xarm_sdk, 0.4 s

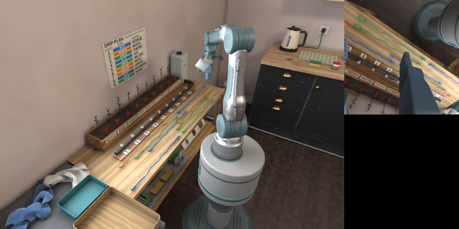R 203 -403 326, 0 0 -100, 0 100 0, 90. Base. Camera 92 916 1001, 21 -77 -60, -97 -25 -1
arm.set_servo_cartesian([202.7, -403.2, 326.2, 179.8, -0.1, -180.0])
arm.set_gripper_position(850)
base.move(0.0, 0.0, 0.0)

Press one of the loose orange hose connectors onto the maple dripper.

arm.set_servo_cartesian([203.1, -402.7, 286.9, 180.0, 0.0, -180.0])
base.move(0.1, -0.1, 0.0)
